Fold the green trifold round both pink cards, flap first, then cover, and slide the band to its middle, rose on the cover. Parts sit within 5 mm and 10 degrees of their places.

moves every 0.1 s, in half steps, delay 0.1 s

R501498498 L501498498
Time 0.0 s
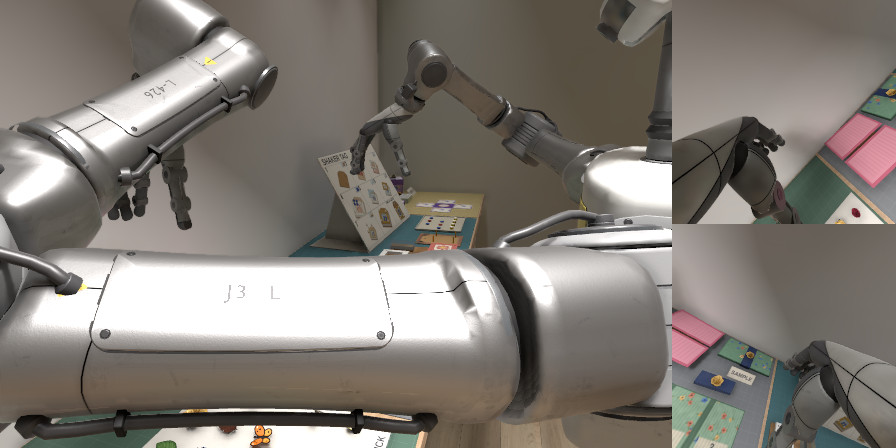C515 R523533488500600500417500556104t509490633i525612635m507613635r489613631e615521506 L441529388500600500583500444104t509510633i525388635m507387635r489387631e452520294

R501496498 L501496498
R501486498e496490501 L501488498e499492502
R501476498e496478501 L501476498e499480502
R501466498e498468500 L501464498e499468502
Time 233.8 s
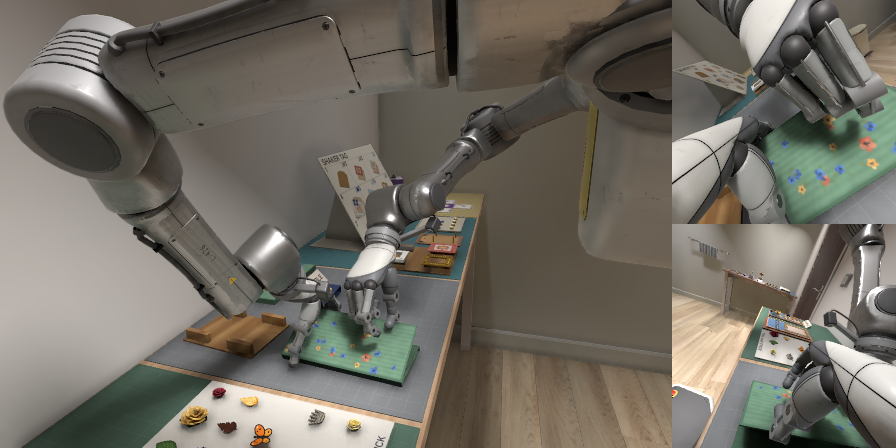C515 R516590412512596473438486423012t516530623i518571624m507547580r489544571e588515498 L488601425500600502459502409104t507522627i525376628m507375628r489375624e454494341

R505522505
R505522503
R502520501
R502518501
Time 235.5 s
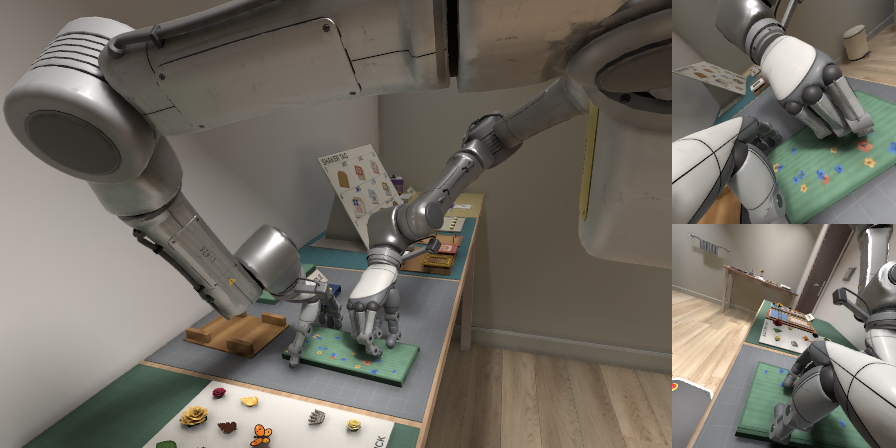C515 R517600414512596473438486423012t516531622i518571624m507547580r489544571e589520497 L488601425500600502458502409104t508520628i525379630m507379631r489378627e454495341

L501496498t500498501i500505503m500505503r500504502
Lt500497502
L502494500t501494503i500504502m500504502r500503502
hold
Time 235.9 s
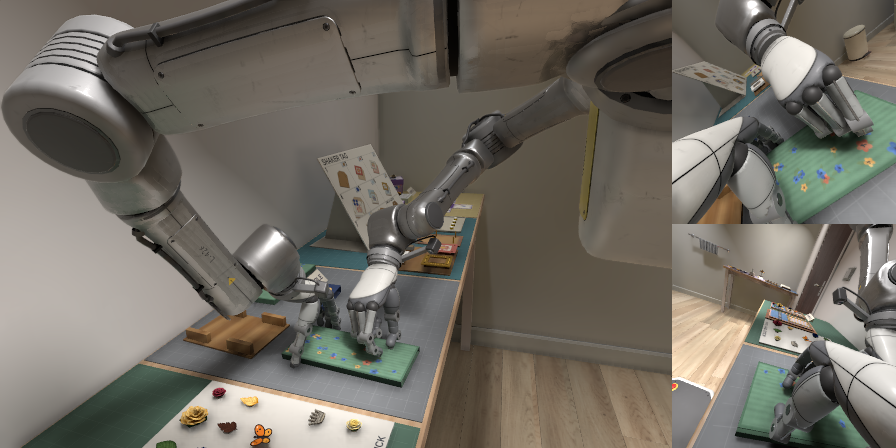C515 R517600414512596474438486423012t516531622i518571624m507547580r489544571e589520497 L488601425500600502458502409104t508516630i525384633m507384634r489384629e454495341

L502496500t500496500i500503501r500503502
R501500498 Lt500493501i500505501m500503500r500506501
L502496500t500488502i500507502m500504500
Lt500488503r500501500
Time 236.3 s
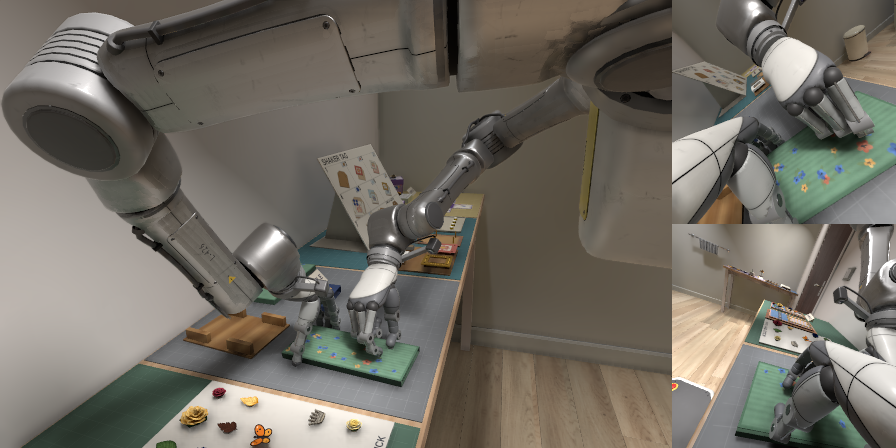C515 R517599414512596474438486423012t516531622i518571624m507547580r489544571e589520497 L488601425500600502458502409104t509512631i525388634m507387635r489388631e454494341

Lt499487503i500507502m500505501r500502500
Lt499488503i500507502
Lt499488503r500503501
Lt499487503
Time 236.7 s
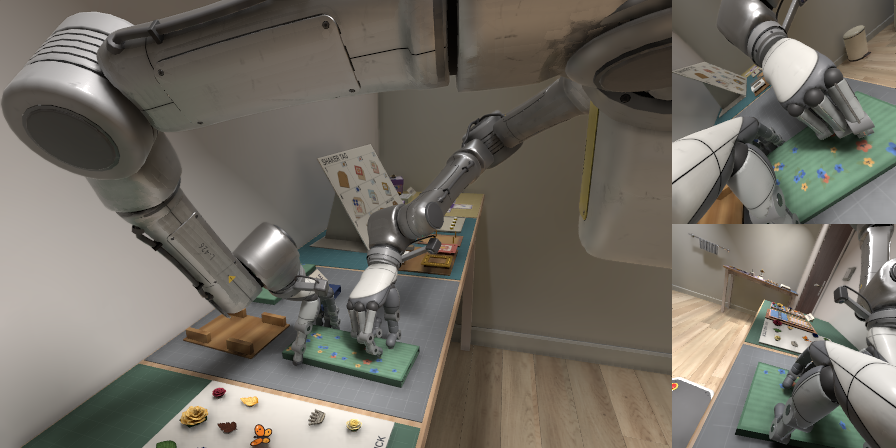C515 R517600414512596474438486423012t516531622i518571624m507547580r489544571e589520497 L488600425500600502458502409104t509510632i525390635m507389635r489389631e454494341

Lt499487503
Lt499487503r500501500
Lt499487503
Lt499487503
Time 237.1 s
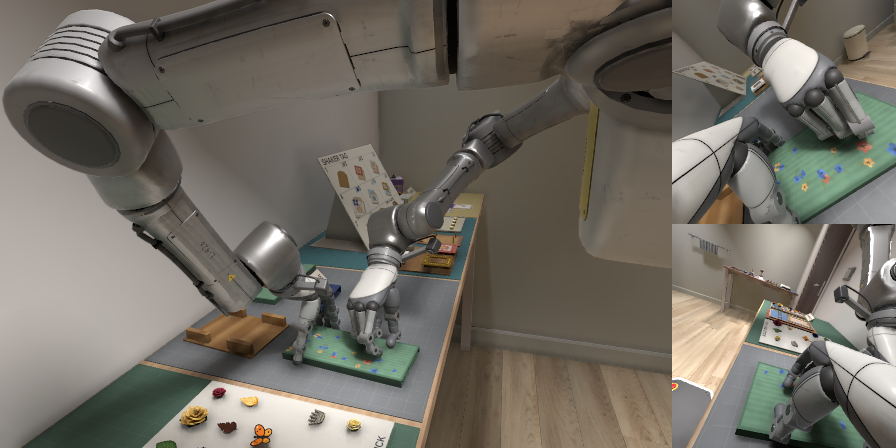C515 R517600414512596474438486423012t516531622i518571624m507547580r489544571e589520497 L488600425500600501458501409104t509511633i525390635m507389635r489389631e454494341

Lt499487503r500502500
Lt499487503
R501498498 Lt499487502
R501494498 Lt499487502i499506502r500503501
R501492498 Lt499487502
R501490498 L502498500500500500500t499488503
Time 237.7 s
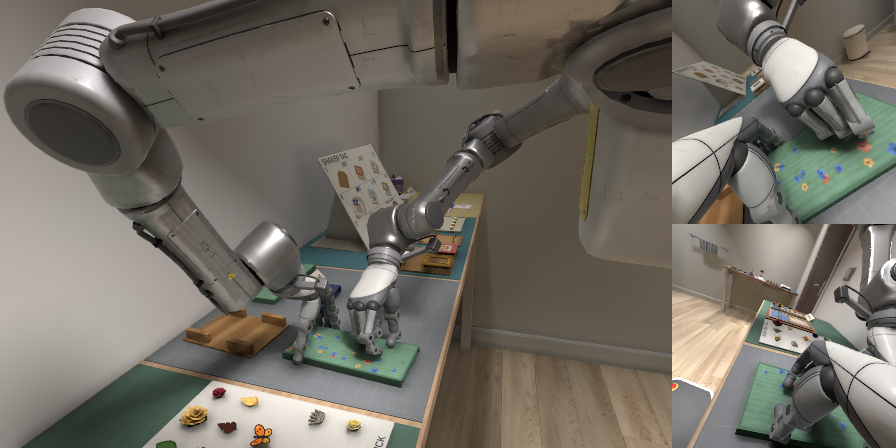C515 R517599414512596473438486423012t516531622i518571624m507547580r489544571e589519497 L488600425500600501458501409104t509510633i525389635m507389635r489389631e454493341

R501492498 L502498500498500500500t498488503r500502501
R501494498 L502498500t498487503
L502498500496500501500t498487502r500501500
L502498500497500503500t498487502
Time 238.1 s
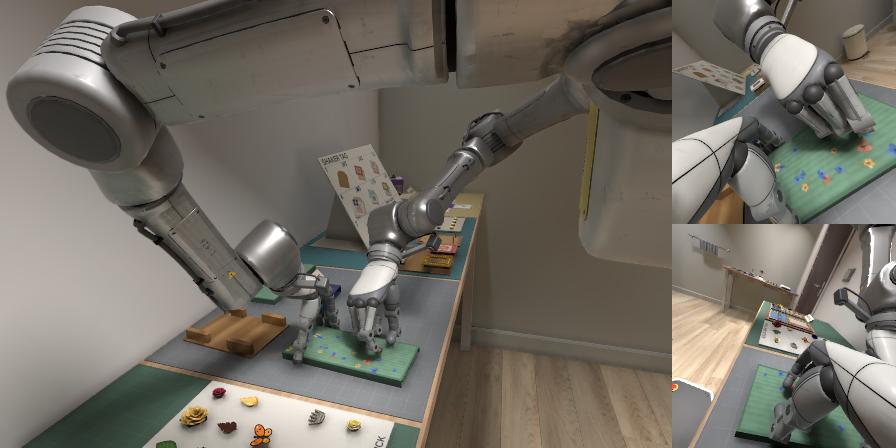C515 R517598414512596473438486423012t516531623i518571624m507547580r489544571e589519497 L488600425500600500458500409104t509511633i524389635m507390635r489389632e454493342

L502498500497500503500t498488502
R501498498 L502496500497500503500t498488502r500502500
L502496500496500501500t498487502
L502498500496500501500t498487502r500502501
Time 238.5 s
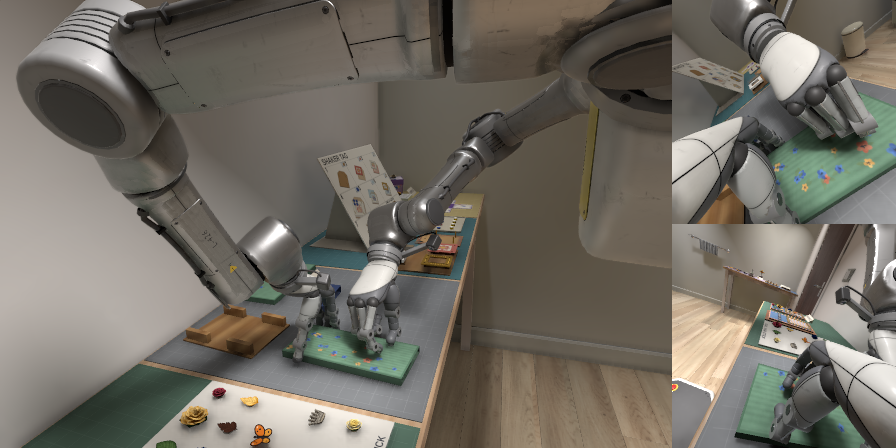C515 R517598414512596473438486423012t516531623i518571624m507547580r489544571e589519497 L488600425499600498458497409104t509511633i524389635m507390635r489389631e455490345

L502498500497500503500t498487503r500503501
Lt498488503
Lt498487502r500502500
Lt498487502i500505501
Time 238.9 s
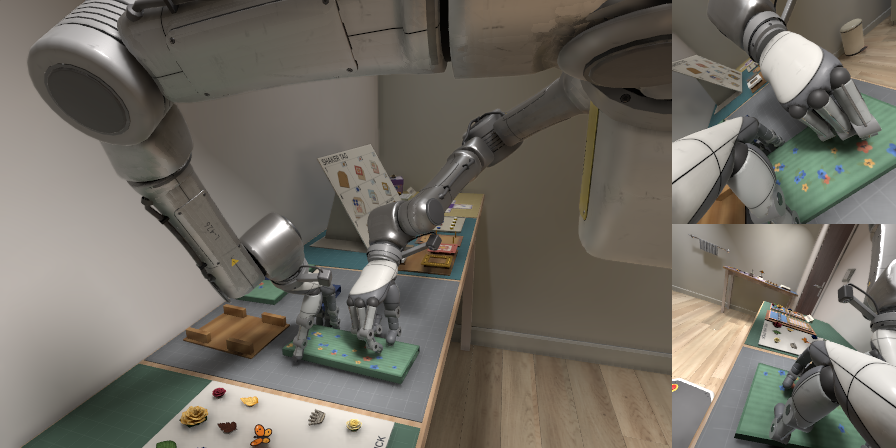C515 R517598414512596473438486423012t516531623i518571624m507547580r489544571e589519497 L488599425498600496458495409104t509511633i524389635m507390635r489390632e455488348

Lt498487502
Lt497487502
Lt497487502r500502501
R502494501 Lt497487502
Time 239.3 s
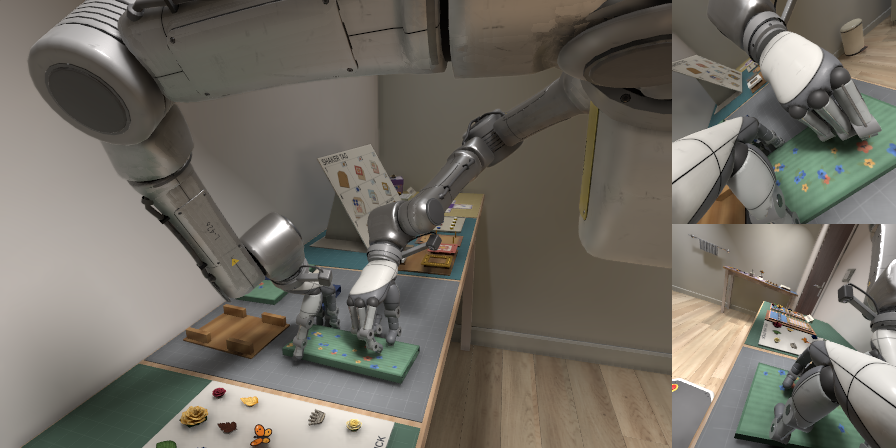C515 R517598414512596473438486423012t516531623i518571624m507547580r489544571e589519497 L488599426498600496458495409104t509511632i525390635m507390635r489390631e455488348

R506482507 Lt497487502
R511470520502498501500 Lt497487502r500501500
R513458540502496501500 Lt497487502
R514458560507492504500 Lt497487502
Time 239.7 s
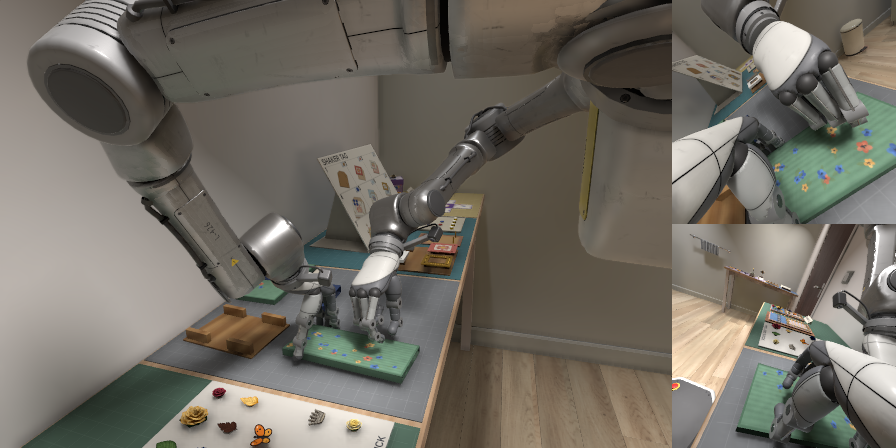C515 R519594417511596474439486422012t516531623i518571624m507547580r489544571e591516499 L488599425498600496458495409104t509511632i525390635m507390635r489390632e455488348

R509472582514484507500 Lt497488502
R500486595516478508500 Lt497488502r500502500
R481492601516478508500 Lt497487502
R461496597514482509500 Lt497487502
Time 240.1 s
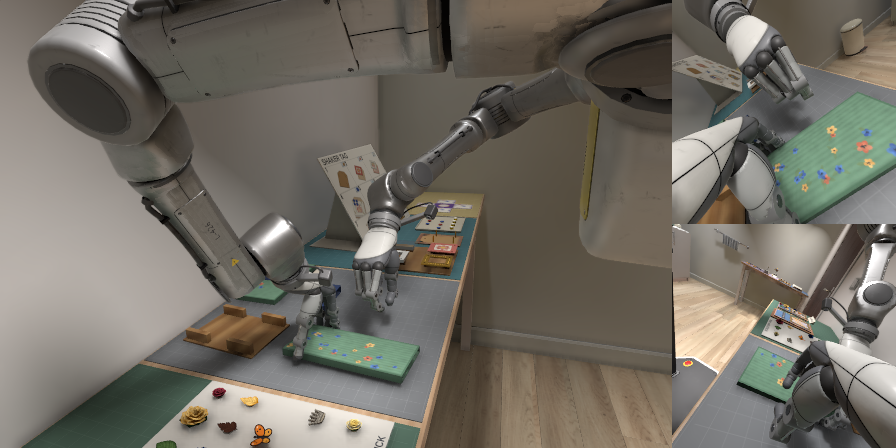C515 R519589436508598484449490415012t516531623i518571624m507547580r489544571e595504503 L489599425498600496458495409104t509511632i525390635m507390635r489390631e455488348

R443496591512484507500e468494495 Lt497487502i500504501r500503501
R431496584512486506500e448500490 Lt497487502
R428496580511488504500e445506486 Lt497487502
R430496578512490506500e447512484 Lt497487502r500502500
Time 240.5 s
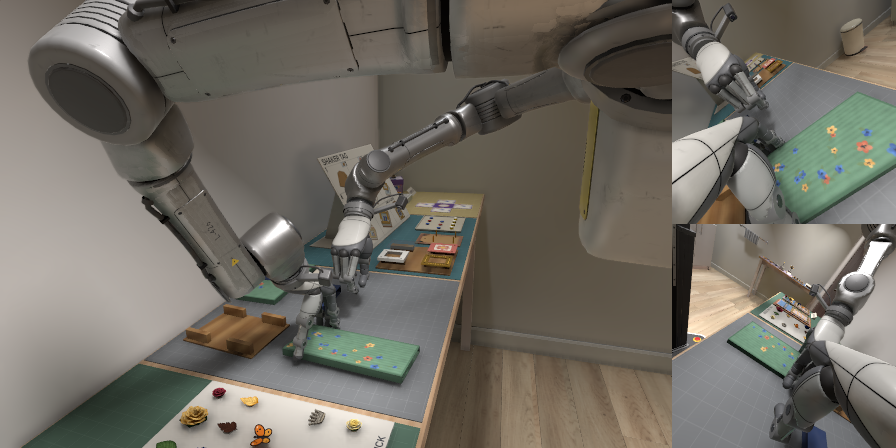C515 R506588456504600493459495409012t516531623i518571624m507547580r489544571e590502503 L488599425498600496458495409104t509511632i525390635m507390635r489390632e455488348

R437498574510490506500e446512482 Lt497487502
R449498561509492504500 Lt496487502
R463496542507494503500 Lt496487502
R480498521 Lt496487502r500503501
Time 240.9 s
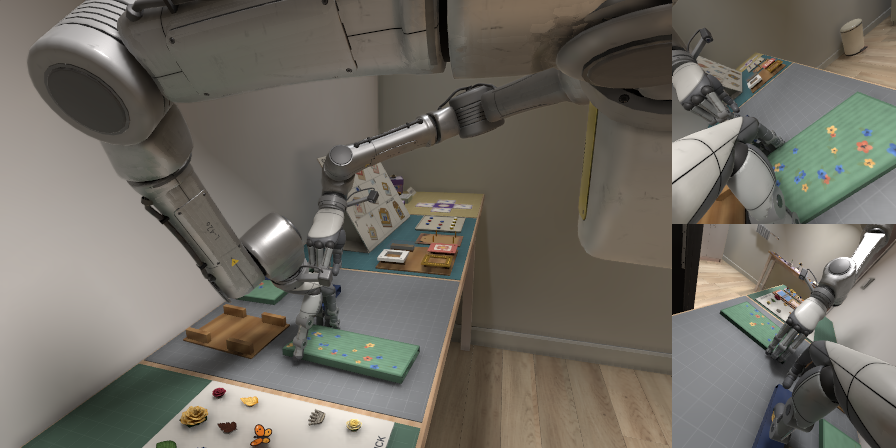C515 R494588471501600499466499406012t516531623i518571624m507547580r489544571e580504499 L488599425498600496458495409104t509511632i525390635m507390635r489390631e455488348

R494498508 Lt496487502
R500498500502500501500 Lt496487502
Lt496487502r500502500
Lt496487502
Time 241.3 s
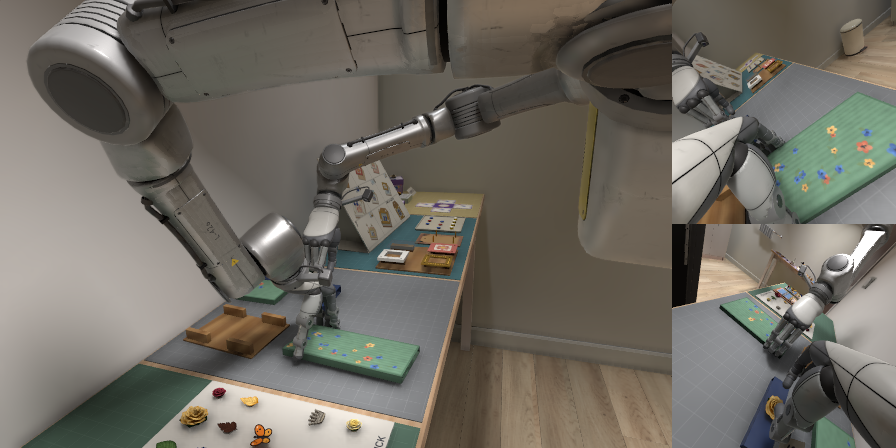C515 R492588473500600500467500406012t516531623i518571624m507547580r489544571e578504498 L489599425498600496458495409104t509511632i525390635m507390635r489390632e455488348

Rt500499501i500503501 Lt496487502
Rt497488507i499518503m499504511r500500505 Lt496487502r500503501
Rt494467510i499539500m497524532r498509528 Lt496487502i500503501
Rt492449502i504552494m498565538r497547548 Lt496487502
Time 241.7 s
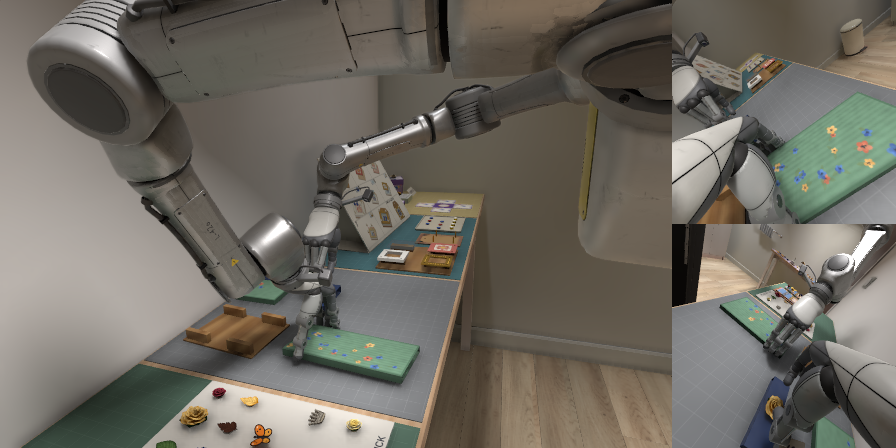C515 R492588473500600500466500406019t516527625i517577626m507547583r489544573e578504498 L488599425498600496458495409104t509511632i525390635m507390635r489390631e455488348

Rt493450488i506546488m501587517r497586533 Lt496487502r500502501
Rt496464483i507530487r500579508 Lt496487502i500504501
Ri504515491m502530491r504549488 Lt496487502
Rm500510495r503518491 Lt496487502r500502500
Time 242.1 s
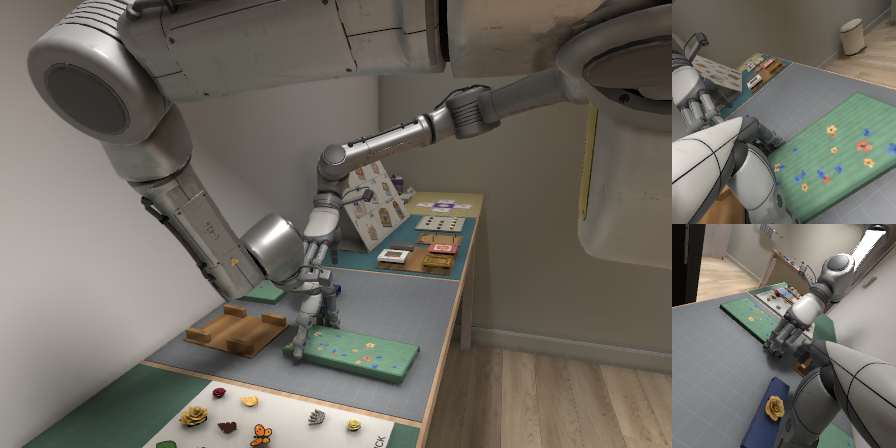C515 R492588473500600500466500406104t506467622i523639614m506637615r486630616e578504498 L488599425498600496458495409104t509511632i525389635m507390635r489390632e455488348

Ri501502499m500504498r502509494 Lt495487502
Rt500499498 Lt495487502
R500500498t500500499i500498502m500498502r500499502 Lt495487502
R500508498t500503502i500495505m500495505r500494506 Lt495487502
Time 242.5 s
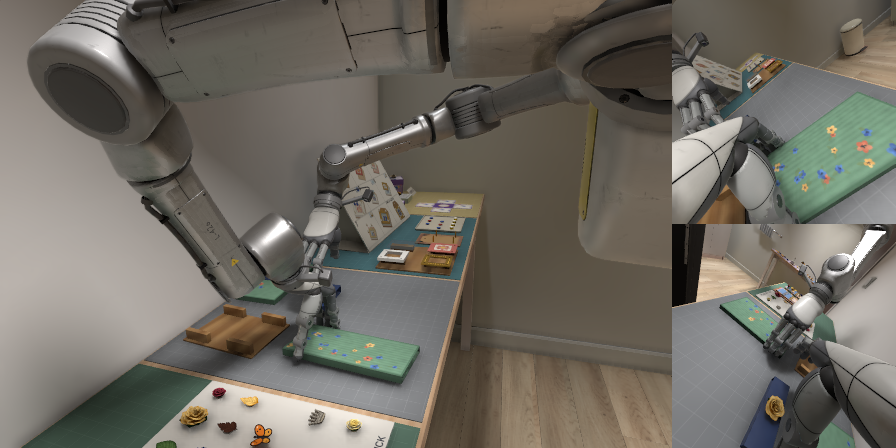C515 R492588473500600500466500406104t506461615i525642612m506643612r488643608e578504498 L488599425498600496458495409104t509511632i525389635m507390635r489390632e455488348

R502516500t501507505i500492508m500492508r500491509 Lt495487502
R502524500t501508508i500490509m500490509r500490509 Lt495487502r501503501
R501528498t501512509i500489509m500489509r500490509 Lt495487502
R501528498t501508506i500494505m500492506r500495504 Lt495487502r500502501
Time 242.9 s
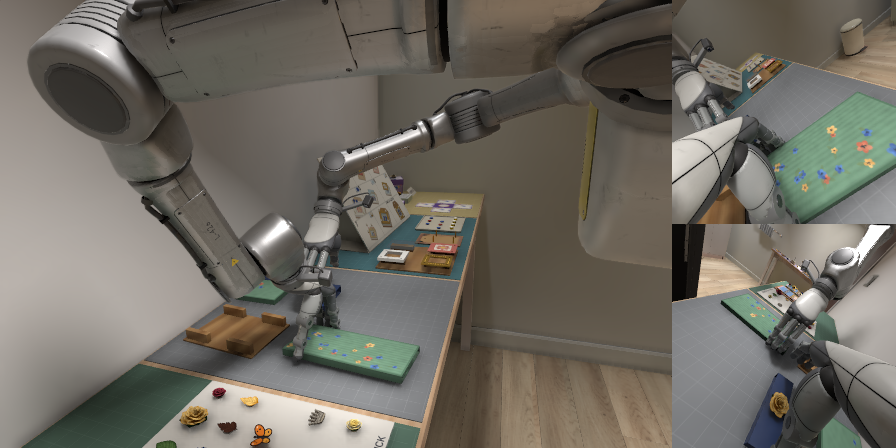C515 R492592473500600500466500406104t506469622i525632622m506632622r488632619e577507498 L488599425498600496458495409104t509511632i525390635m507390635r489390632e455488348

R501526498t500503502i500494504m500495504r500494504 Lt495487502
R501522498i500495503m500496503 Lt495487502r500501500
R501520498 Lt495487502
R501518498t500501500e486508491 Lt495487502
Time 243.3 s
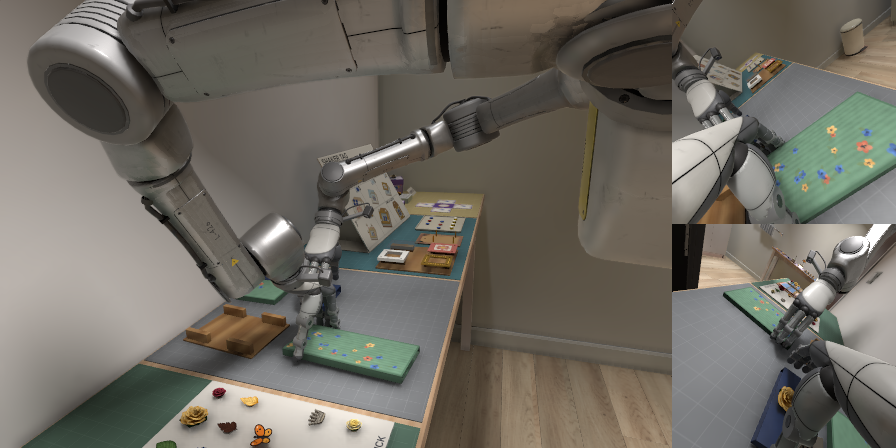C515 R492598473500600500466500406104t507475626i525624627m506625628r488625624e576511496 L488599425498600496458495409104t509511632i525390635m507390635r489390632e455488348

R501514498t501504500e486506493 Lt495487502r500502500
R500506498t500502501i500499500m500499500 Lt495487502
Rt499510504i500494503m500496501 Lt495487502
Rt500502500i500499501m500499501r500498501 Lt495487502r500503501
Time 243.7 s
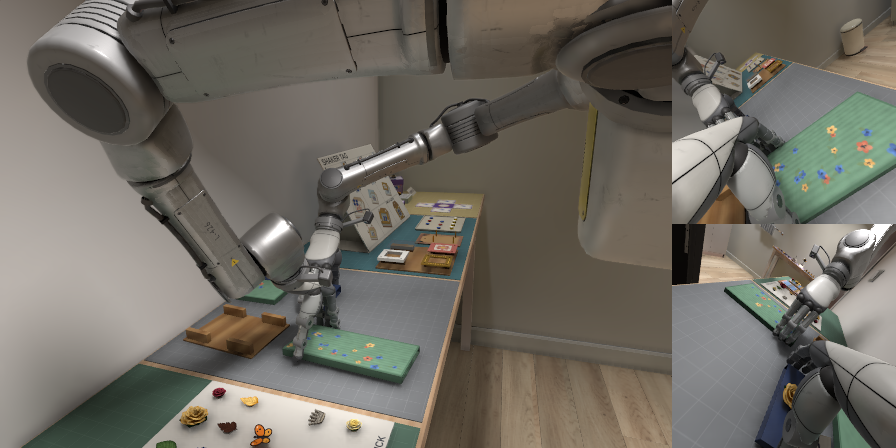C515 R492601473500600500466500406104t507478627i525622628m506623629r488624625e575512495 L488599425498600496458495409104t509511632i525390635m507390635r489390632e455488348

Rt501504502i500497503m500496503r500495504 Lt495487502
Rt501505503i500495504m500494505r500492505 Lt495487502
Rt501508504i500491505r500490505 Lt495487502r500502500
Rt500504502i500494503m500495503r500494503 Lt495487502
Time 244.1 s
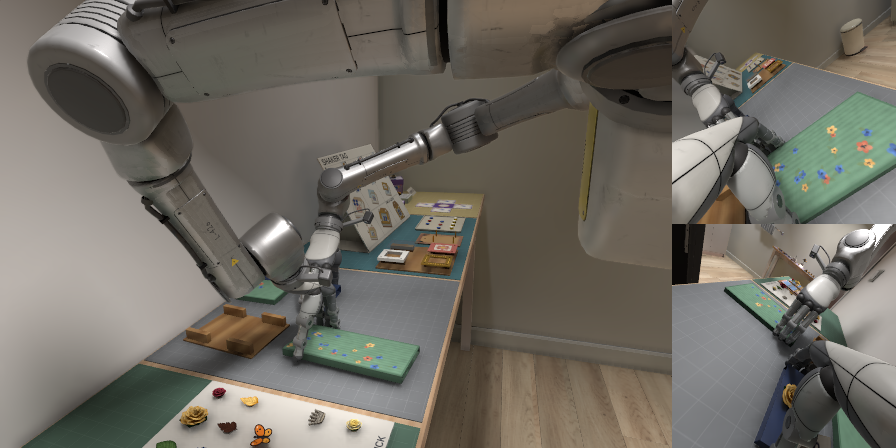C515 R492601473500600500466500406104t508485631i525618632m506618633r489618629e575512495 L488599425498600496458495409104t509511632i525390635m507390635r489390632e455488348

R502500500t498494497i500495501m500497500r500495501 Lt495487502
Rt498511502i500486503m500493500r500498501 Lt495487502r500503501
Rt499530505i499480504m500489500r500493502 Lt495487502
R501498498t499538505i499481503m500489501r500493502 Lt495487502
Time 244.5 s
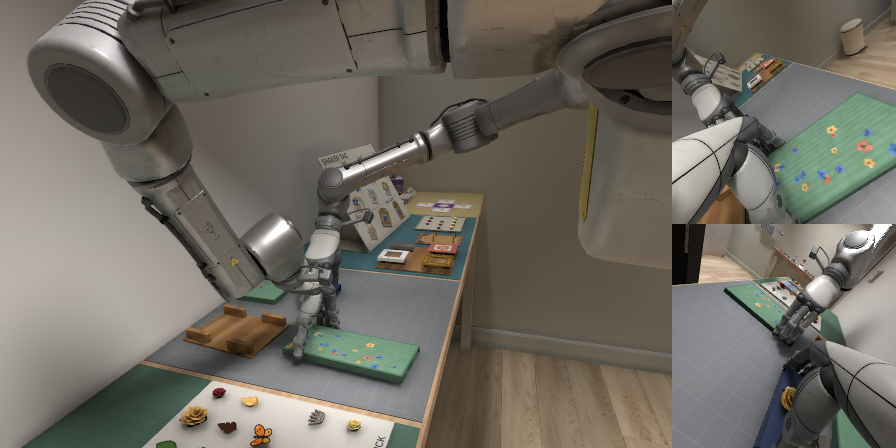C515 R492601473500600500466499406104t508484630i525611634m506614634r489612631e575512495 L488599425498600496458495409104t509511632i525390635m507390635r489390632e455488348

R501488498t499536504i499476504m500488502r500494501 Lt495487502r500502500
R501472498t500539502i499474503m500486502 Lt495487502
R501456498t500534502i499476503 Lt495486502
R506448492t500525502i498481503m500489501r500495501 Lt495486502r500503501
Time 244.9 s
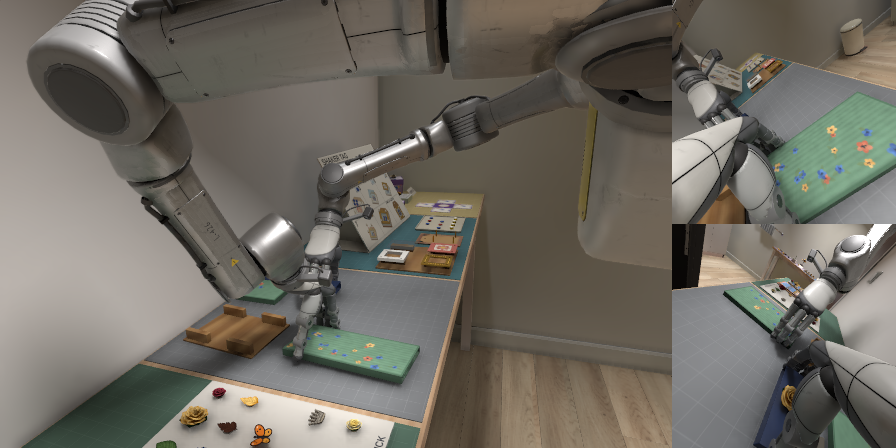C515 R492597473500600500466500406104t509488632i525612634m507612634r489612631e576510496 L488599425498600496458495409104t509511632i525390635m507390635r489390632e455488348

R525454484499502496500t499517501i498484503m500490501r500496501 Lt495487502
R545466471496504493500t499510500i499487503m500492501r500497501 Lt494487502
R568480457496506491500t499504500i499488503m500492501r500498501e541476519 Lt494487502r500502501
R584492445493506489500t498501499i499490503m500493501e552478519 Lt494486502
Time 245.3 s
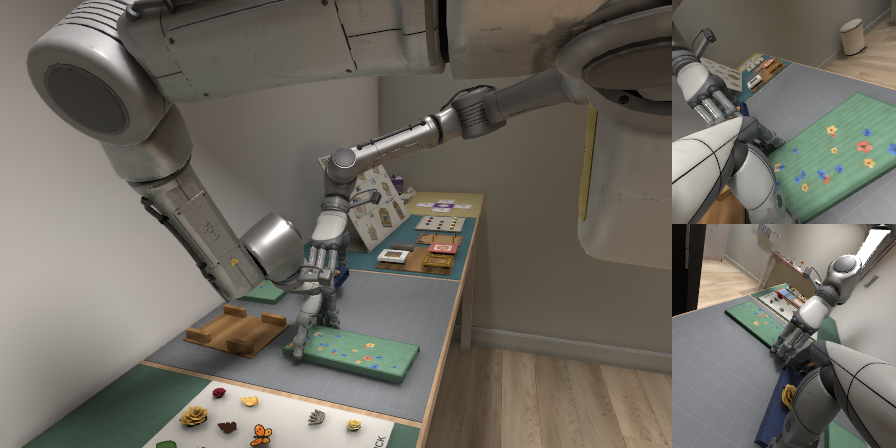C515 R498589469503600499464500407104t509490632i525613634m507613634r489613631e581504500 L488599425498600496458495409104t509511632i525390635m507390635r489390632e455488348

R593494439493506487500t499513502i499486503m500492501r500495501e553484516 Lt494486502r500501500
R595496439493506487500t500528503i499481503m500490501r500497500e555488514 Lt494486502
R592496435491508488500t500526503i499483503m500491501r500498500e550488511 Lt494486502
R584496431491508486500t499522503i499484503m500492501e539490507 Lt494486502r500502501
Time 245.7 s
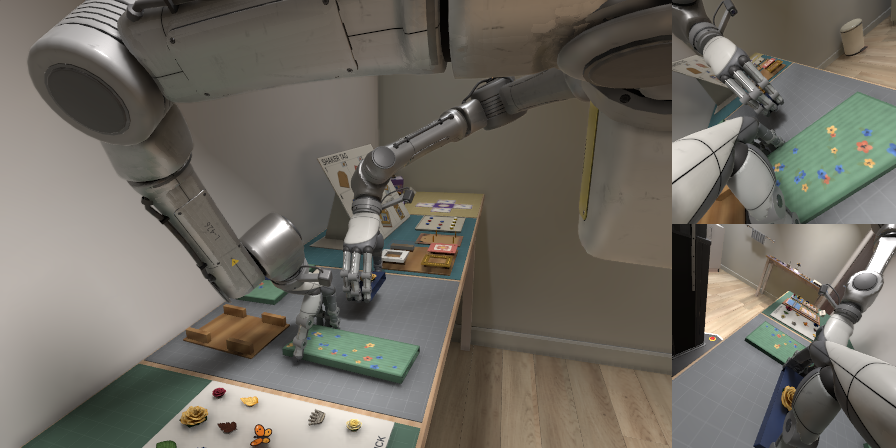C515 R516588458510599495461500408104t509487631i525610635m507610635r489611632e594499504 L488599425498600496458495409104t509511632i525390635m507390635r489390632e455488348

R572496423492508485500t499520503i499484503r500497501e521496503 Lt494487502
R557496421492506485500t499519503i499485503e511502502 Lt494486502
R543496422493506487500t499519503e498508499 Lt494486502r500501500
R531496423493506489500t499519503 Lt494486502
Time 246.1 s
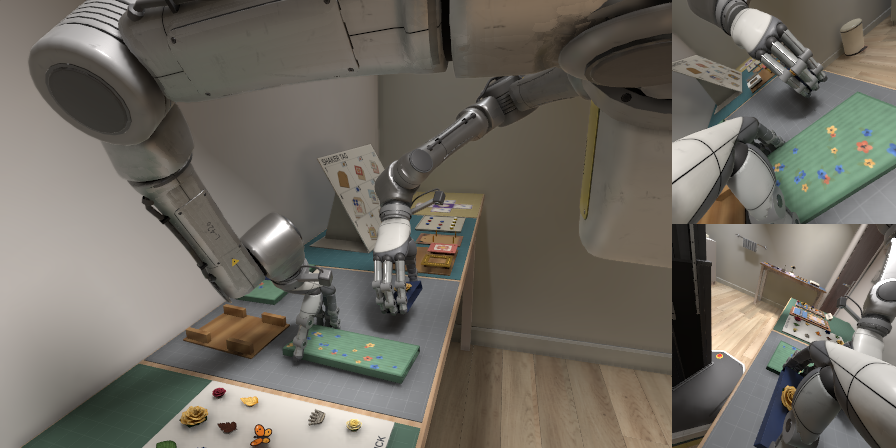C515 R532587443519598489455499411104t509488631i525611635m507611635r489612632e600497505 L489599425498600496458495409104t509511632i525390635m507390635r489390632e455488348

R521496423493506489500t499518503i499486503m500492501 Lt494486502
R513496423493506489500t499518503 Lt494486502
R506498421493506489500t499518502i499487502m500493500 Lt494486502
R504498419494506491500t499518502r500498500 Lt494486502
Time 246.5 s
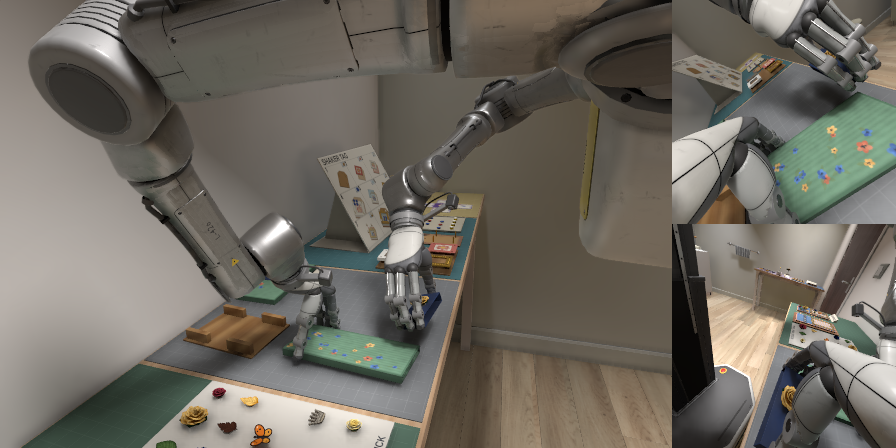C515 R537587425528595483451499413104t509487631i525611635m507611635r489612632e597501504 L489599425498600496458495409104t509511632i525390635m507390635r489390632e455488348

R502496419494506491500t499517502 Lt494486502
R502496419494506491500t499515502r500497501 Lt494486502m501503501
R501500424494506491500t499514502i499487503r500496501e459532481 Lt494486502
R501506434494504493500t499513502i499488503 Lt494486502
